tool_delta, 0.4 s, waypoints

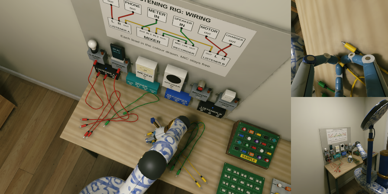R 47 1276 263, -53 83 -16, 80 56 24, 10, tips 0 -13 131, 12 5 132, -12 6 132. Base. Camera 1282, 1 93 38, 100 -1 0

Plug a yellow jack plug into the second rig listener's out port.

R500498497500500500490t500502500i494498496m506498497 B500500500
